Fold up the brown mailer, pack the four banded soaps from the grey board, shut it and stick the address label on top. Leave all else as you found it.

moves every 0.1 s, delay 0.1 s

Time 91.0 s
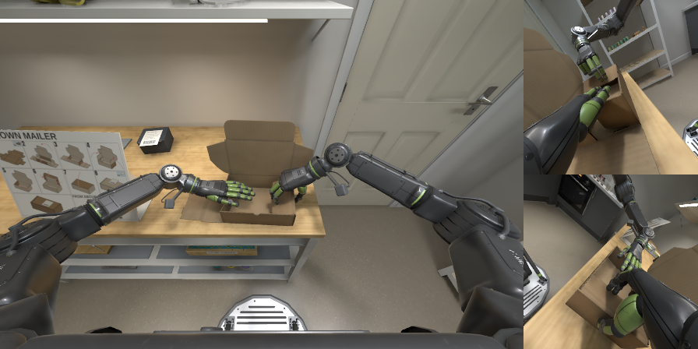C548 R521624333488599499401488493053t515513624i524581626m506581625r490540566l478539560e606582288 L470638332537592486407536489030t553397577i527356597m505347602r482355597l460378586e391586279 E500548

L500503498t501500499
R500502499501500496500t500503500i499499500m500498500 Lt501500498l500500501
R500506500501500489500t500508500i499496500m500497500r500500498l501500499
R499509501501500484500m500497499r500500497l501500497e488489516 Ll500499499
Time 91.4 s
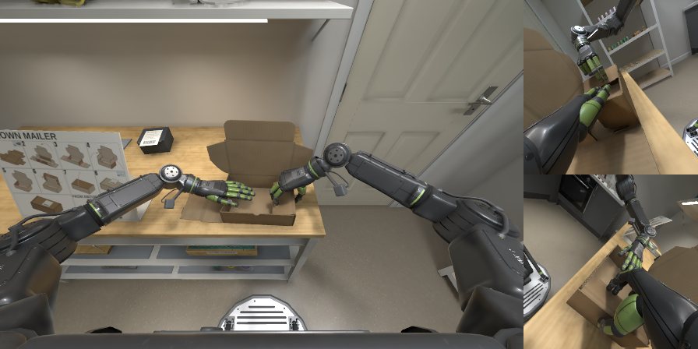C548 R521624333492600500401492493051t515514624i524580626m506580625r490540566l478539559e606581288 L470638332537592486407535489030t555396575i527356597m505347602r482355597l460378587e391586279 E500548

R499510501501500483500t500507499i500496499m500496499r500500497 Lt502501500
R500510501501500483500t500506499i500495499m500495499r500500497l500500498 Lt503501500
R500511500501500483500t500507499i500495500m500496500r500500497l500500498 Ll500499499
R500512499501500483500m500497500r500500497l500500498 Lt502501501l500499499
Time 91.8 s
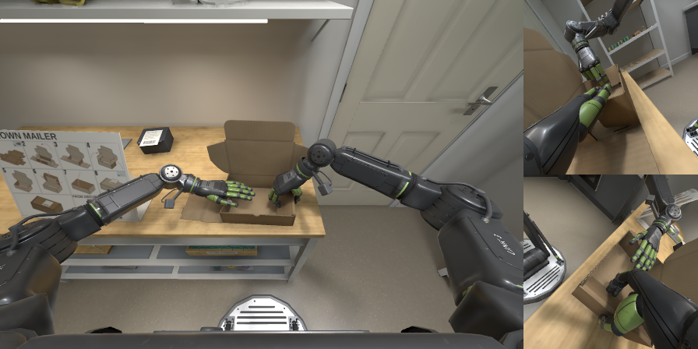C548 R522629334517599501402517493041t516520624i524576625m506575624r490540562l479540556e600577295 L470638332537592486407535489030t557397573i527356597m505347602r482355597l460378585e391586279 E500548

R500512499501500483500t499504499l500501498
R500509499501500487500t499502500i500499500r500501498 Lt500500501
R500505499t499501500m500500501r500501500 Lt497499501
R499503499500499498500i500501500m500501501l500500501 Lt495499501
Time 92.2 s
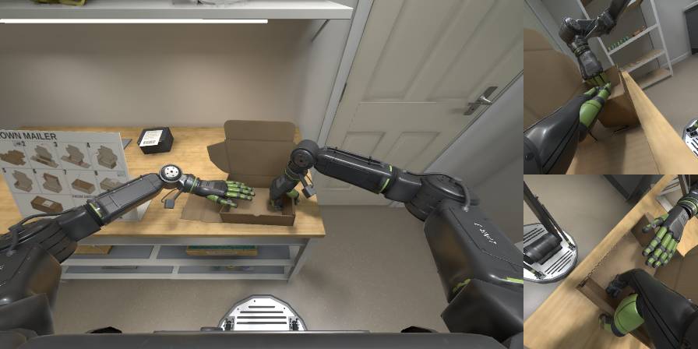C548 R523632334537593502407537494040t515519624i524573625m506573624r490541559l479540554e593576300 L470638332537592486407535489031t559397574i527356597m505347602r482355597l460377585e391586279 E500548

R499502499t499502500r500500502 Lt494498501
Rr500500502l500499502 Lt494499501
R499501499t500512499i500497500m500497499r500500502 Lt495499501
R500501499t501521496i499492499m500492498r499500500l501500500
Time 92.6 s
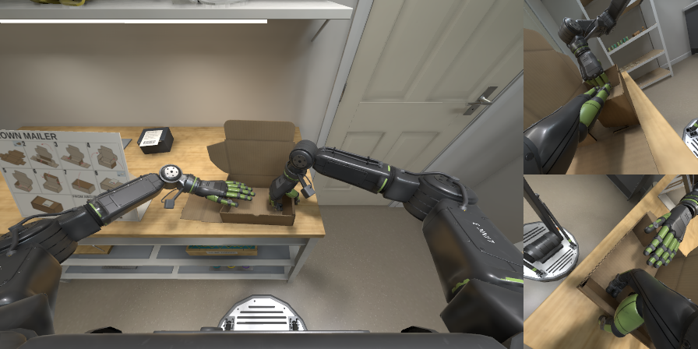C548 R523633334538593502408538494042t515517624i524575625m506574625r490541562l478540556e592576301 L470638332537592486407536490029t555396574i527356597m505347602r482355597l460377585e391586279 E500548

R501501499t501522496i499491499 Lt496499501
R501501498i499490498m499491497r500501498l500501499 Lt496499501l500501501
Ri499488497m499489496l500500499
R501501499t501514497i499487497m499488496r500501498l500500499 Lt499500501
